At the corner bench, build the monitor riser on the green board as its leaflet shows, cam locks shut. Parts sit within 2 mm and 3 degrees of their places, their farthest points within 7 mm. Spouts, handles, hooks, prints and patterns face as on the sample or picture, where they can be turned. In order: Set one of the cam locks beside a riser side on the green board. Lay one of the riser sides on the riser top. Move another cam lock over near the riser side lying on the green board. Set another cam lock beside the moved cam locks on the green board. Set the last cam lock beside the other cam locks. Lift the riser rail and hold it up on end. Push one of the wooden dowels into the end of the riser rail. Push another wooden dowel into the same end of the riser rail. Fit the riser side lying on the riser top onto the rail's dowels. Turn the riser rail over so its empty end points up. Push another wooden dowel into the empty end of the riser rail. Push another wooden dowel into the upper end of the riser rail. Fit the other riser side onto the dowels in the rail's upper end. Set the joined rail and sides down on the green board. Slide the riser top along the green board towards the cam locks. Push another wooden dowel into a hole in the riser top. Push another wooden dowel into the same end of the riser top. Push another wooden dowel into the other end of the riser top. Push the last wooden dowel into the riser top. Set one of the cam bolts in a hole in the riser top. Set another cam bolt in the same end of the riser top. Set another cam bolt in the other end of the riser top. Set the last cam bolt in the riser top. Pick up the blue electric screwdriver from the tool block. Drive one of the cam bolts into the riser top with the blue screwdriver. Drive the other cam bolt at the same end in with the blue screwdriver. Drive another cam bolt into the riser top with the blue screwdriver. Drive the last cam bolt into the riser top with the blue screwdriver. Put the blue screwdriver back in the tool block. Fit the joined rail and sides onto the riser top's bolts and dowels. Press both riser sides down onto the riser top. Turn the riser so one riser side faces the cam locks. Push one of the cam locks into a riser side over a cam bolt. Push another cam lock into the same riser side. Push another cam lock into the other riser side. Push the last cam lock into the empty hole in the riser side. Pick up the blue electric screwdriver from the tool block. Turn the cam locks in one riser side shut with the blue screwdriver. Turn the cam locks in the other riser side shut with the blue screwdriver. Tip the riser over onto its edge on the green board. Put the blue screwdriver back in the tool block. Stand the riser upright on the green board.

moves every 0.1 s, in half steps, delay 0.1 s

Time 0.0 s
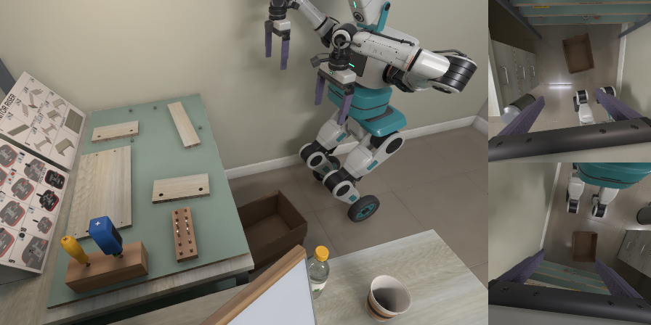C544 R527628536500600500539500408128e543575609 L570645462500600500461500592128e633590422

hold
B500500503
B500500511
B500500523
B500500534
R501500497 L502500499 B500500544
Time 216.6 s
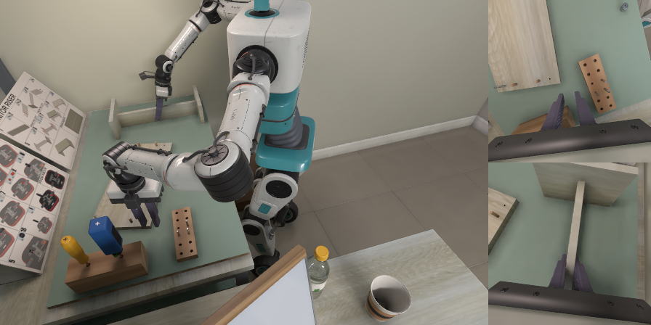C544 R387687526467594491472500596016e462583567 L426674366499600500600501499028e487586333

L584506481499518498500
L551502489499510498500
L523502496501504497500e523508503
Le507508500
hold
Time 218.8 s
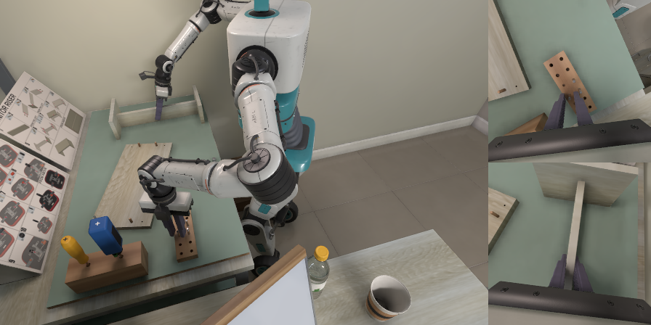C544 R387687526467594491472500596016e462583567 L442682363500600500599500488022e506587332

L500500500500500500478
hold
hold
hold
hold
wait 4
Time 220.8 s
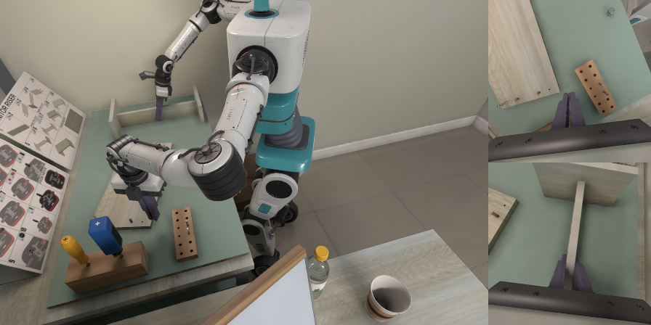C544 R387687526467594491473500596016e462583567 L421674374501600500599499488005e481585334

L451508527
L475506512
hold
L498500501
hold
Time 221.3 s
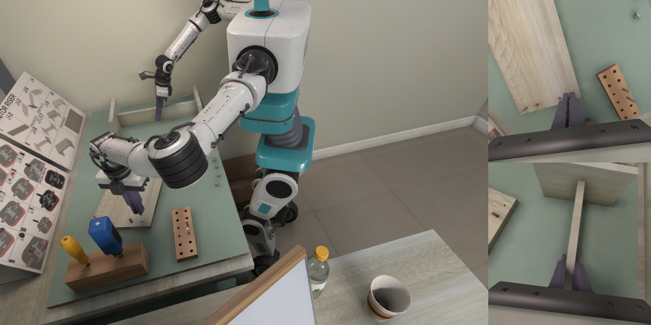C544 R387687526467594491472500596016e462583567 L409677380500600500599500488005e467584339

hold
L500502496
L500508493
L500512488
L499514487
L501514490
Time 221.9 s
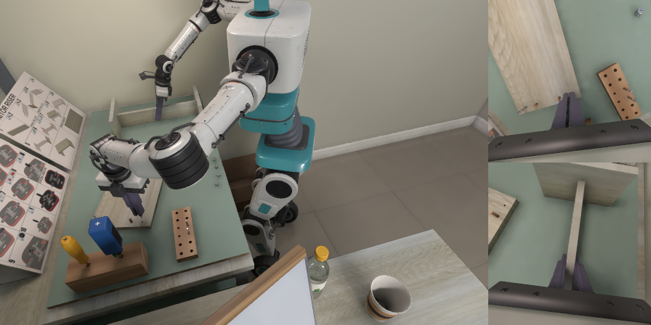C544 R387687526467594491472500596016e462583567 L409678379500600500599500488005e467584339

L500512496
L499510498
L500508500
L500506500
L500504500
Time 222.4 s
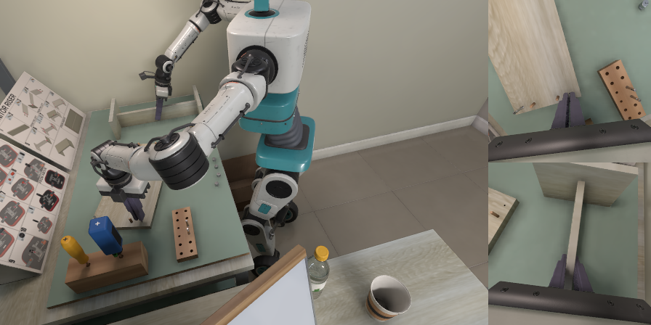C544 R387687526467594491472500596016e462583567 L409681377500600500599500488005e467584339

hold
hold
hold
L500502500500512500500
L500502500500526500500
L500502500500546500500
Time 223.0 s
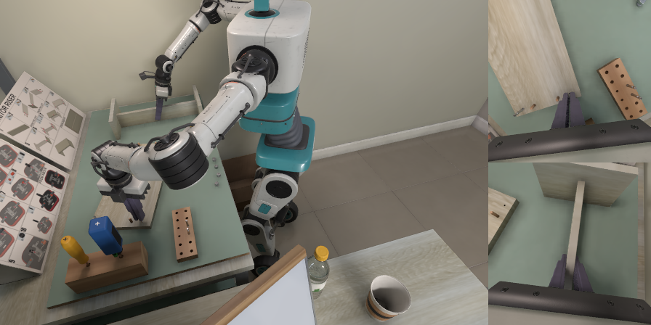C544 R387687526467594491472500596016e462583567 L409681377500600500598500482005e467584339

L500502500500566500500
L500502500500576500500
L498502501500580500500e496496500
L498502501500584500500
L498502501500582500500
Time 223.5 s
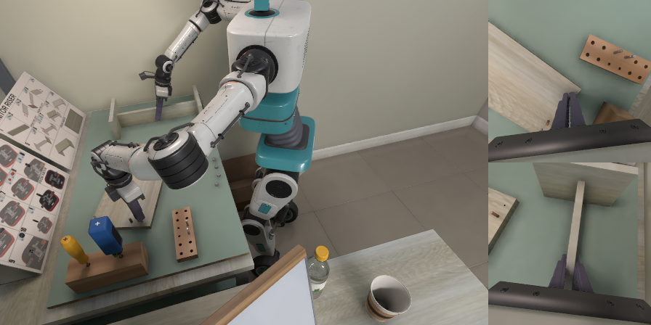C544 R387687526467594491472500596016e462583566 L409681377500600500566500425005e467584339

L500502500501568502500
L500502500501552502517
L498502501500530500500
L498502501500512500500
L500496500
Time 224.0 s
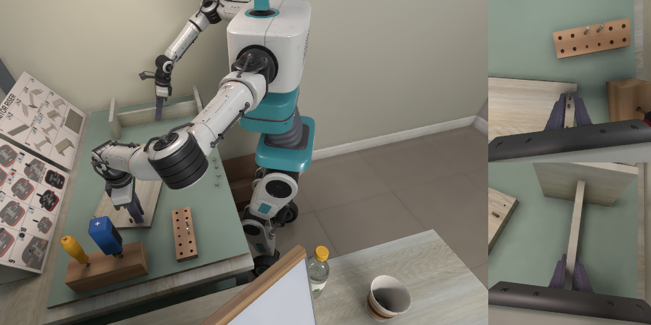C544 R387687526467594491472500596016e462583566 L409682377500600500523500403022e467584339

L500488500500500500506
L501470502
L509456499500496500500
L532460495500484500500
L559476491500470500500
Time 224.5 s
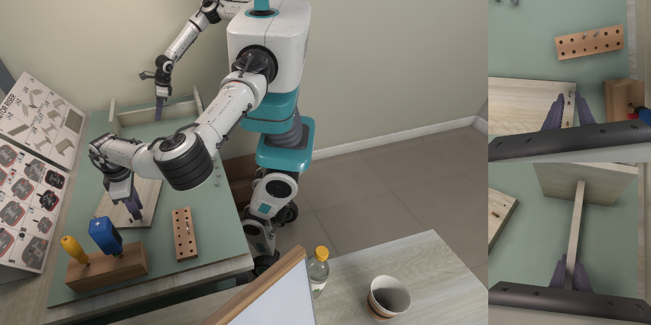C544 R387687526467594491472500596016e462583566 L411674377499600500526500403028e469584338

L587496486500452500500e586512477
L611508484500442500500e608520479
L618512484501440497500e618524484
L609510485501442497500
L581510488499456498500
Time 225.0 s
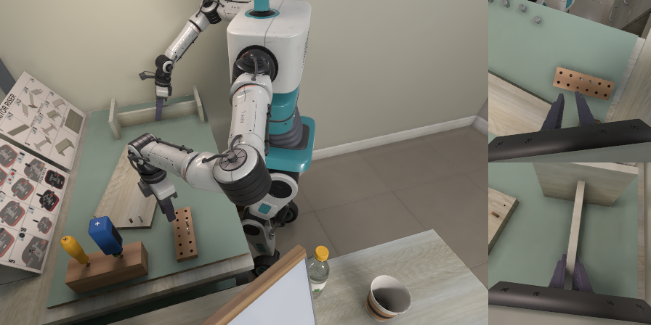C544 R387687526467594491472500596016e462583566 L441675373499600500572500430028e501588332

L552506493499474498500
L522502499502488499500
hold
L499500498499500498500
hold
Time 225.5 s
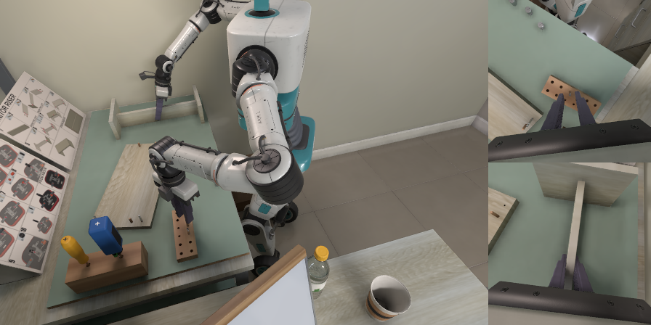C544 R387687526467594491472500596016e462583566 L448675372499600500580501440028e509588333

hold
hold
hold
hold
L500504500500500500494
L500510500
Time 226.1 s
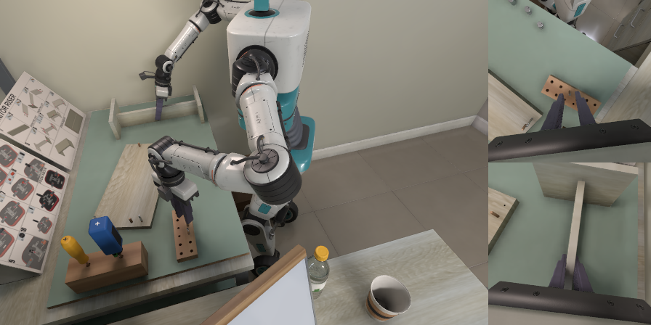C544 R387687526467594491472500596016e462583567 L447675372500600500580500440028e508588333

L502518499
L502524499
L500526500
L501522502
L500512500
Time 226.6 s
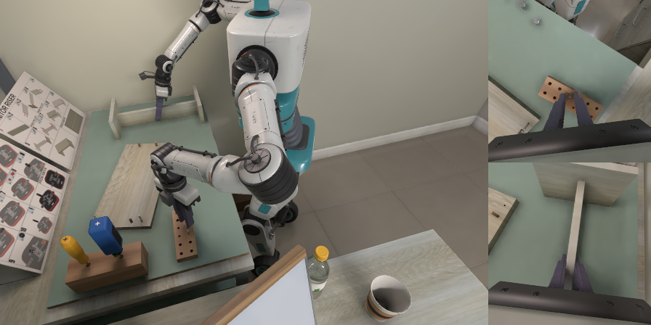C544 R387687526467594491472500596016e462583567 L448681372500600500580500440022e506588333

hold
hold
L498500501
L498500501500500500478
hold
hold
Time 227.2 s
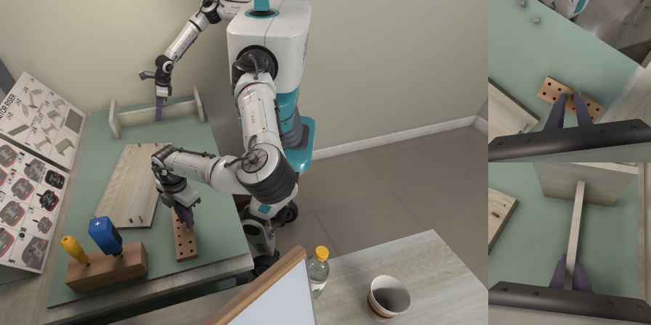C544 R387687526467594491472500596016e462583567 L448682372500600500580500440007e505587332

hold
hold
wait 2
L498496501e507510500
L498490501e512510500
L501470502e514502501
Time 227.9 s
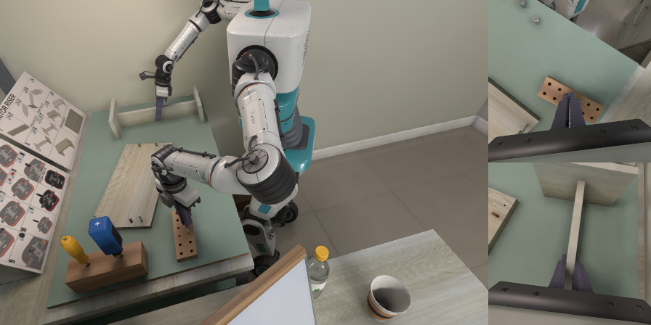C544 R387687526467594491472500596016e462583567 L447682372500600500580500440005e506588333

L499452505
L484452521
L468462544
L447482572
L432500593
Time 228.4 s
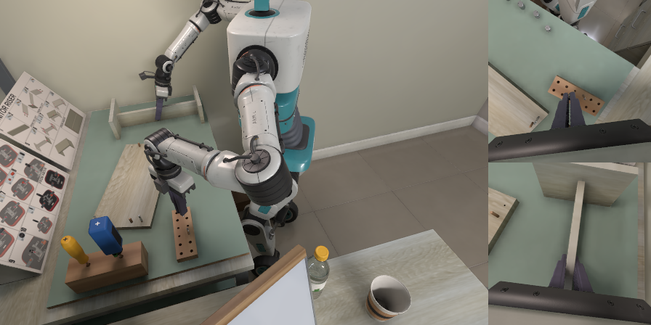C544 R387687526467594491473500596016e462583566 L443671379500600499580500440005e494587332

L424506604
L425508606
L424506607
L424506607e373480579
L424506607e385482593
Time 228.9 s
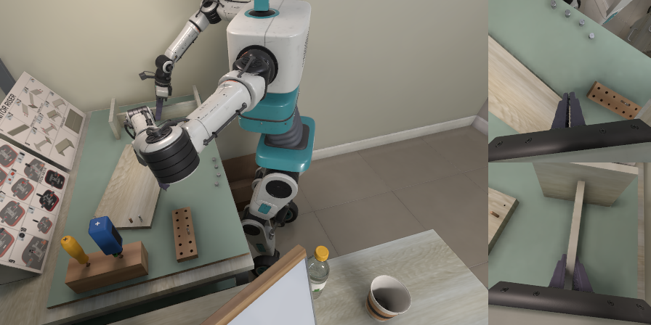C544 R387687526467594491473500596016e462583566 L422672408501600499580499440005e452581348

L424506607e402492597
L424506607e418500597
L424506607e430504601
L424508607e440510607
L424508607e450514613
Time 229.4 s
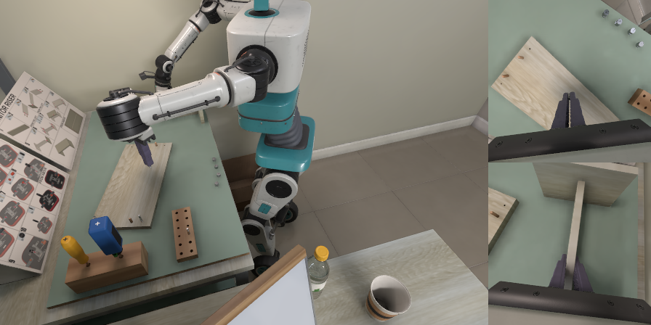C544 R387687526467594491473500596016e462583566 L403674434501600499580499440005e432580371

L424508607e460516614
L424508604e474522617
L426506599e485528617
L431504591e497530618
L447506568e505520596
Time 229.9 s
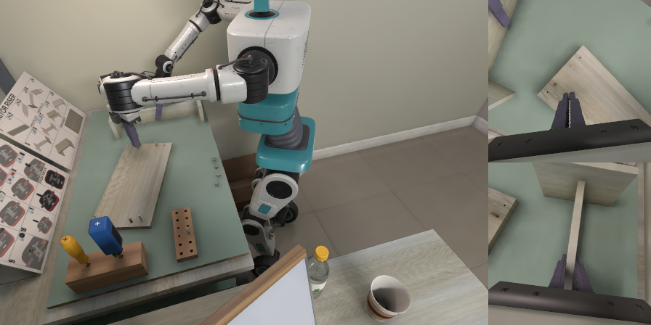C544 R387687526467594491473500596016e462583567 L382676464501600499580499440005e422586405

L465506544
L479502519
hold
hold
hold
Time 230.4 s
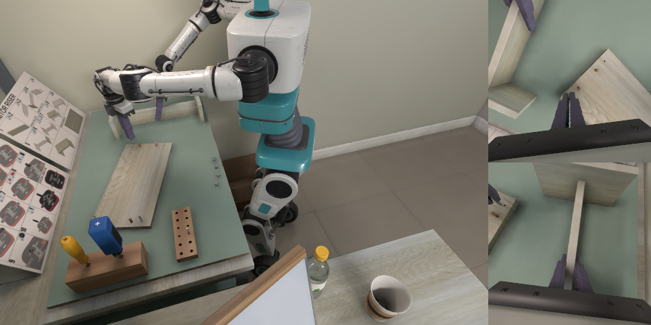C544 R387687526467594491473500596016e462583567 L374677475500600500580500440005e423590422

hold
hold
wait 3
L498504497
L496508493
L494514490
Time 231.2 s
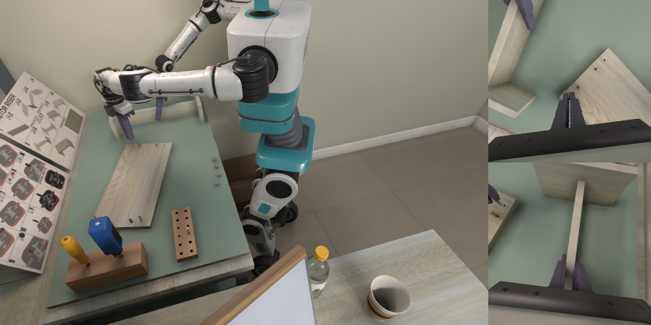C544 R387687526467594491473500596016e462583567 L373677474500600500580500440005e423590421

L493516488
L495514491
L496512498
L498510501
L501508502
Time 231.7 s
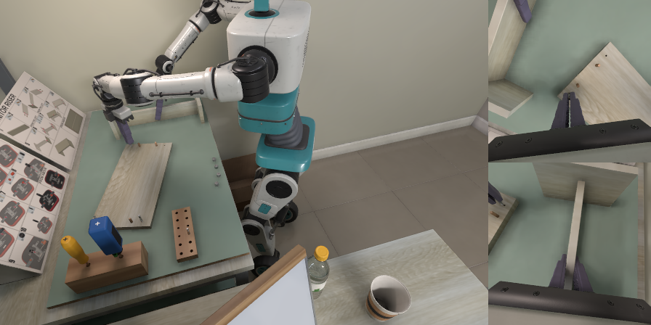C544 R387687526467594491473500596016e462583567 L372681472500600500580500440005e423592421

L500508500
hold
L500510500
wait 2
L501508502
hold
L502506503
L504506502
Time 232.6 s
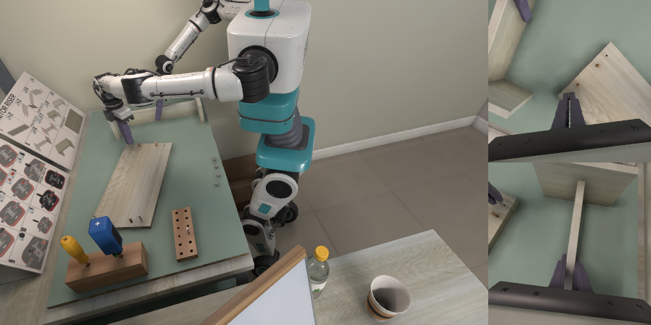C544 R387687526467594491473500596016e462583567 L372681472500600499580500440005e423593422

L503506501
L502506499
L500506500
L498506501
L499506503
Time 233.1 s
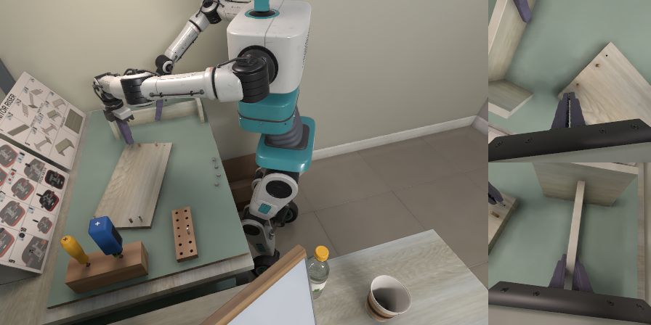C544 R387687526467594491473500596016e462583567 L372681472500600500580500440005e423593421

L500506504
L501506502
hold
L502504499
L502504499
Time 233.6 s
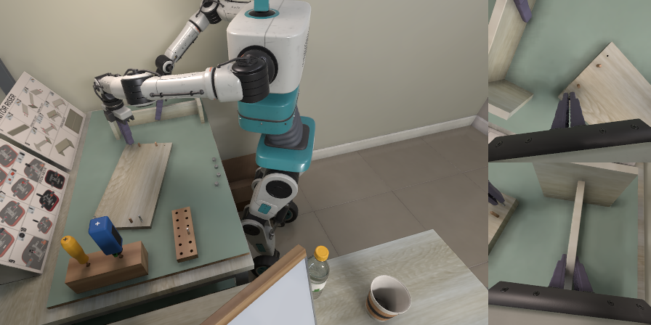C544 R387687526467594491473500596016e462583567 L372681473500600500580500440005e423593422

hold
hold
hold
L502504499500512500500
L502504499500528500500
L502504499499550498500
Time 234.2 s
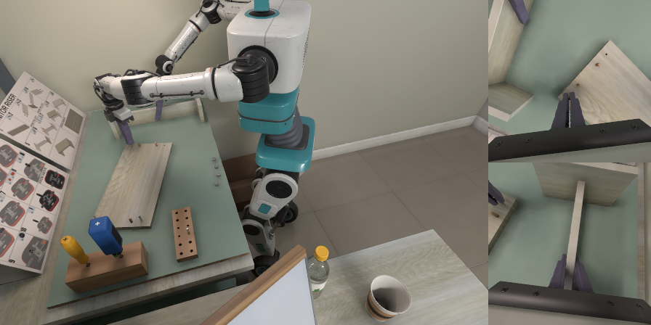C544 R387687526467594491473500596016e462583567 L372681472499600500576501435005e423593421

L502504499499570498500
L502504499500582500500e499496498
L502504499500586500500
L500504500499586498500
L500504500499582498517
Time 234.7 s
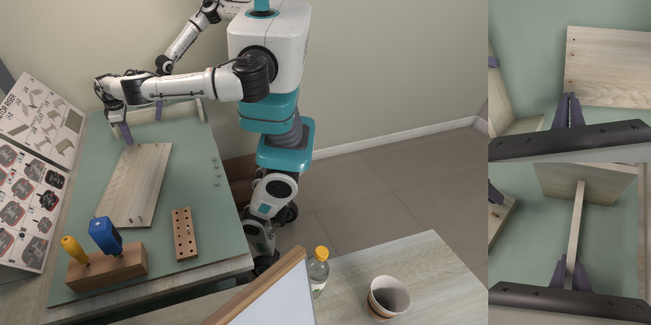C544 R387687526467594491473500596016e462583567 L372682472500600500508500400005e423594421

L500504500500566500500
L500504500500548500500
L500504500500526500500
L500500500500510500500
L500490500
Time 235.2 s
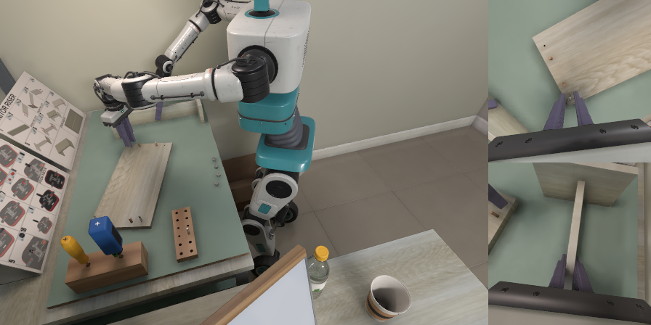C544 R387687526467594491473500596016e462583567 L372682472500600500471500404022e423595421

L500478500500500500506
L502462496500498500500e496470481
L510452485500496500500e491460466
L528464456500492500500
L549484430500488500500
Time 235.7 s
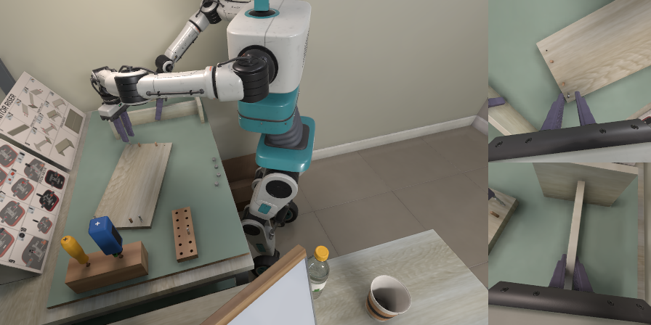C544 R387687526467594491473500596016e462583566 L374673470499600500473500404028e422589417

L565496409502484499500
L572502398501480497500
L576506393499480498500e531482378
Re498500501 L578506392499480498500e542484385
L576506393499480498500e553492388
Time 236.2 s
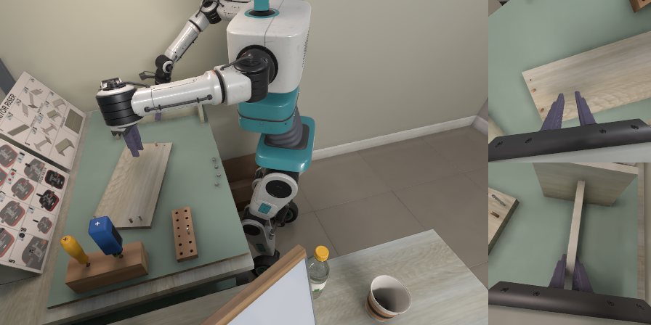C544 R387687526467594491473500596016e462583567 L393673443499600500489500401028e426583383

L575506391499480498500e563496394
L576504393499480498500e574500397
L578504392500480496500e588504400
L577506390498480497500e597504408
L575506391499480498500
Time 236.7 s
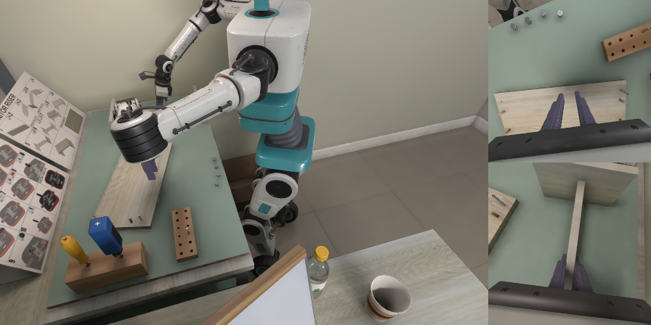C544 R386687526467594491473500596016e462583566 L414674414499600501508501400028e446582353

L575504394499480498500
L576506393499480498500
L576506393499480498500
L576504393499480498500e653514468
L574504397497482499500e651514486
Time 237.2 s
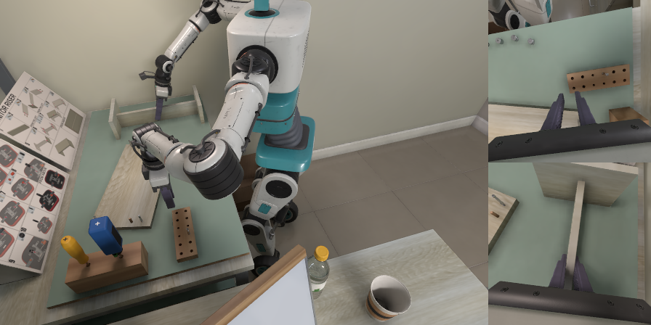C544 R386687526467594491473500596016e462583566 L436675384499600501527501404028e483585334

L567504405497482499500e637512501
L551502429499486498500
L531502454499492498500
L515502478
hold
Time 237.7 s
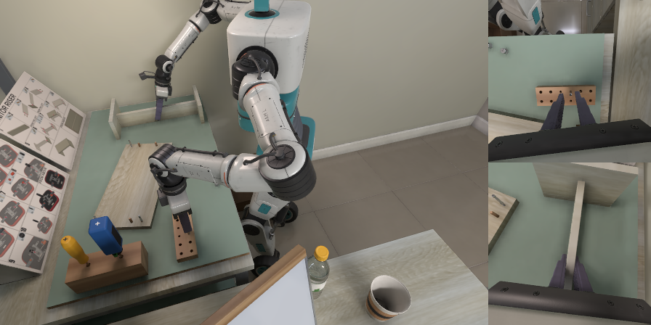C544 R386687526467594491473500596016e462583566 L450676365499600501539501408028e515587334

hold
hold
hold
L500502500500500500494
L498508501
L498518501
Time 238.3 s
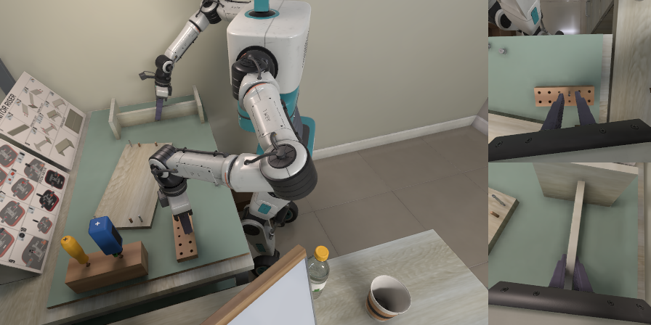C544 R386687526467594491473500596016e462583566 L450676365500600500539500408028e515587334

L499524498
L499526498
L500522500
L500512500
hold
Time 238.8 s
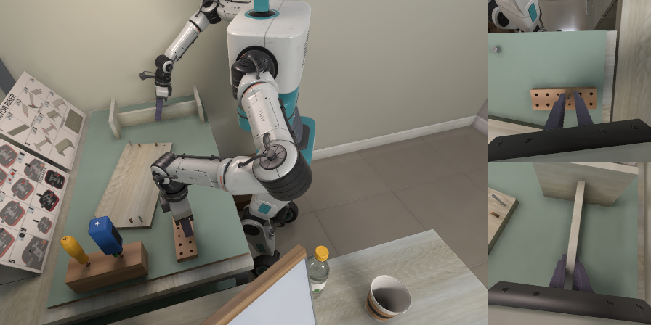C544 R386687526467594491473500596016e462583567 L450682364500600500539500408022e512586333

hold
hold
hold
L499500503
hold
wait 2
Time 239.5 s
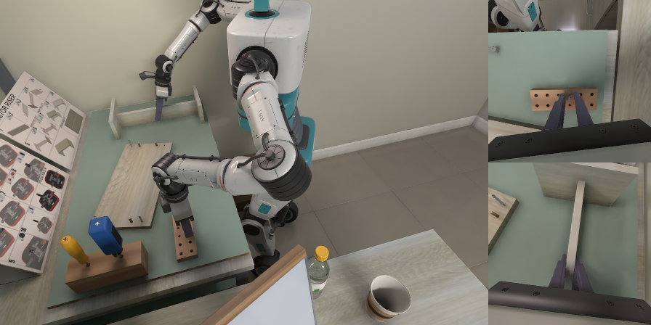C544 R386687526467594491473500596016e462583566 L450682365500600500539500408022e512586333

L498498501500500500478
hold
L500500500
hold
hold
hold
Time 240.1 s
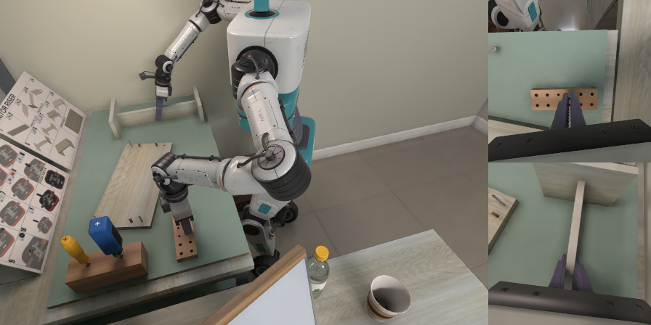C544 R386687526467594491473500596016e462583566 L449682365500600500539500408005e512586333

hold
hold
L500494500
L500482500e506506503
L498466504e511506503
L492450510e508506502
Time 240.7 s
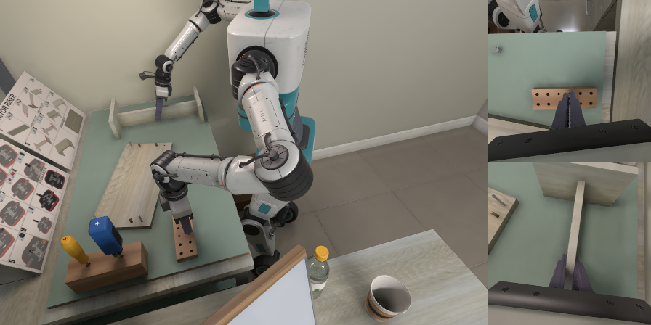C544 R386687526467594491473500596016e462583566 L449678365499600500539500408005e514587333

L482456529
L464478561
L449496588
L447506603
L453508613
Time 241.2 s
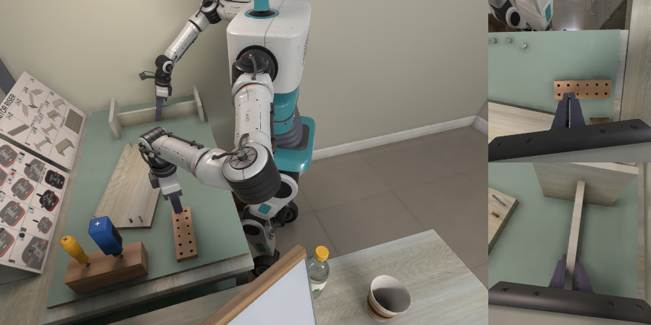C544 R387687526467594491473500596016e462583566 L440672380500600500539500408005e499587332

L460506621
L465504627
L471502628e353486574
L471502628e367484589
L467502626
